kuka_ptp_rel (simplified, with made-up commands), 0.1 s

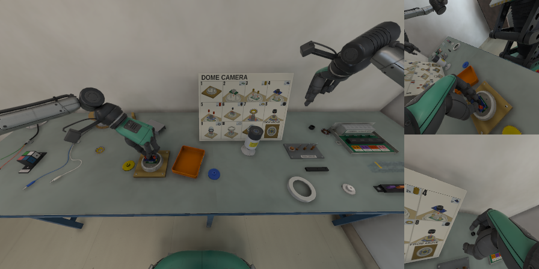R joints 81 61 -51 94 49 -86 53, 632 -387 903, 1 -1 -100, 87 -50 1, 20, tips 14 23 125, 15 70 126, 6 44 74, -10 41 66, -21 39 59. L joints 99 64 -94 102 120 -67 -74, 476 194 780, 2 0 -100, 22 98 1, 5, tips 16 -36 124, 24 -53 125, 6 -59 125, -10 -40 60, -21 -40 54. Torso joints 143. Base. Head 0 32. Camera 202 0 1177, 68 0 -74, 0 -100 0

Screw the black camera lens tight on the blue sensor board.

R: PTP_REL {A1 -0.07, A2 -0.05, A3 -0.06, A4 -0.08, A5 -0.04, A6 0.08, A7 0.01}
R: GRIP(19.2)
L: PTP_REL {A1 -0.11, A2 -4.37, A3 0.20, A4 -4.37, A5 0.08, A6 -7.30, A7 -9.57}
L: GRIP(0.0)
L: SET_little({little_x 0.0, little_y -0.2, little_z -0.9})
